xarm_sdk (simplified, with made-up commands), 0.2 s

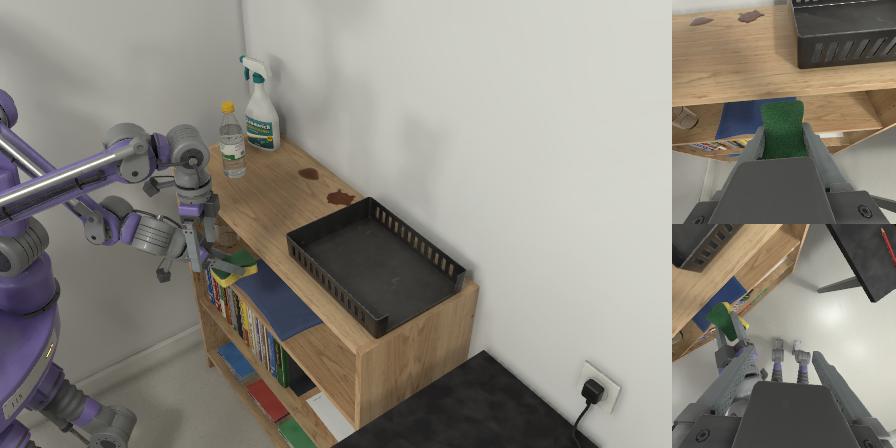R 436 85 459, 0 0 -100, 0 -100 0, 80. L 434 242 284, 51 50 -70, 71 -71 2, 48. Camera 863 -899 1351, -13 77 -62, 99 16 -1
right.set_servo_cartesian([435.6, 85.2, 459.3, -180.0, 0.0, 0.0])
right.set_gripper_position(850)
left.set_servo_cartesian([434.5, 241.8, 284.0, 178.8, -45.6, 45.8])
left.set_gripper_position(513)

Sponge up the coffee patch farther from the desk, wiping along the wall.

right.set_servo_cartesian([435.8, 85.2, 459.4, -180.0, 0.0, 0.0])
left.set_servo_cartesian([422.4, 281.1, 316.0, 179.3, -45.9, 47.4])
left.set_gripper_position(489)
